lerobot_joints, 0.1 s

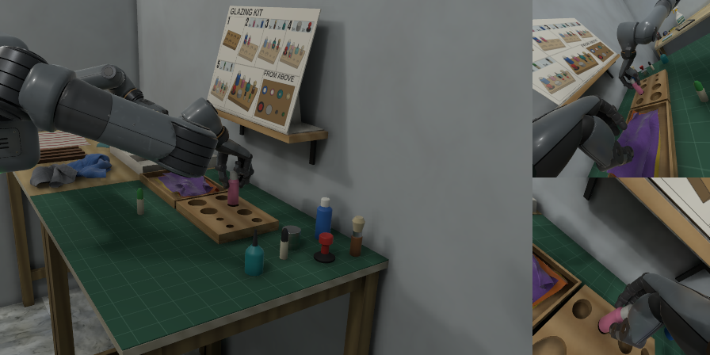R joints 59 39 -72 100 31 -75 78, 620 -25 90, 0 -3 -100, 100 0 0, 23, tips 17 25 123, 25 65 124, 6 65 124, -14 43 57. L joints 4 64 -2 117 94 -57 -33, 528 272 147, 15 -21 -97, -55 79 -25, 28, tips 17 -24 123, 26 -69 125, 6 -69 124, -13 -40 66. Torso joints 651. Base. Camera -39 -1109 531, 55 77 -32, 82 -56 5
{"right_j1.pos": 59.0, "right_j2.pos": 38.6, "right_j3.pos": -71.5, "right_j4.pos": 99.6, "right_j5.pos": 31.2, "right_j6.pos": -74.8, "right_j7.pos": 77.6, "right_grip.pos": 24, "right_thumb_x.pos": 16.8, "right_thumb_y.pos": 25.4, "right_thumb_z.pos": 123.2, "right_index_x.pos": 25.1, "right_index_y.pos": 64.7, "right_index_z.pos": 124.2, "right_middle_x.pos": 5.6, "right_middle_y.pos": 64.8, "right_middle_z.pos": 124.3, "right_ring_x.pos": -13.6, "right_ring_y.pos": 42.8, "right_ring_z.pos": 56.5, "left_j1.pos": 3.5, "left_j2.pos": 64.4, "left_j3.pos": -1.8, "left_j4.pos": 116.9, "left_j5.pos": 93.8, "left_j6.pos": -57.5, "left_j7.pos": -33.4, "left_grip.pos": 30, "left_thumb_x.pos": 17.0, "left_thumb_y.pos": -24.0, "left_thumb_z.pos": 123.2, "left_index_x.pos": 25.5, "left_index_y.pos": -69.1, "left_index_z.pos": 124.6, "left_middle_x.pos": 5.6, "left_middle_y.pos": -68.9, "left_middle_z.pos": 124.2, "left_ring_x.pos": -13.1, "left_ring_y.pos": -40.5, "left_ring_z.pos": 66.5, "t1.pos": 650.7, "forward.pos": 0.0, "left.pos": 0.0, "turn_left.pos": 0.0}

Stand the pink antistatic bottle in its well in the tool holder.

{"right_j1.pos": 58.9, "right_j2.pos": 38.5, "right_j3.pos": -71.6, "right_j4.pos": 99.5, "right_j5.pos": 31.1, "right_j6.pos": -74.6, "right_j7.pos": 77.6, "right_grip.pos": 8, "right_thumb_x.pos": 17.1, "right_thumb_y.pos": 32.8, "right_thumb_z.pos": 121.9, "right_index_x.pos": 25.2, "right_index_y.pos": 61.6, "right_index_z.pos": 123.4, "right_middle_x.pos": 5.6, "right_middle_y.pos": 60.8, "right_middle_z.pos": 123.0, "right_ring_x.pos": -13.4, "right_ring_y.pos": 42.9, "right_ring_z.pos": 56.5, "left_j1.pos": 3.5, "left_j2.pos": 64.4, "left_j3.pos": -1.8, "left_j4.pos": 116.9, "left_j5.pos": 93.8, "left_j6.pos": -57.5, "left_j7.pos": -33.4, "left_grip.pos": 30, "left_thumb_x.pos": 17.1, "left_thumb_y.pos": -24.1, "left_thumb_z.pos": 123.2, "left_index_x.pos": 25.6, "left_index_y.pos": -69.0, "left_index_z.pos": 124.7, "left_middle_x.pos": 5.6, "left_middle_y.pos": -69.3, "left_middle_z.pos": 124.0, "left_ring_x.pos": -13.3, "left_ring_y.pos": -40.2, "left_ring_z.pos": 66.4, "t1.pos": 650.7, "forward.pos": 0.0, "left.pos": 0.0, "turn_left.pos": 0.0}
